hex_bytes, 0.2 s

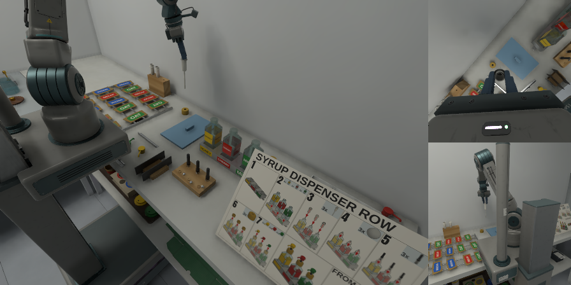R -113 314 957, 25 97 4, 11 1 -99, 21. Base. Camera 648, 4 64 76, 100 -6 0

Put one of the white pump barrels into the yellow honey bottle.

8F9A19808800800800FFF800800800
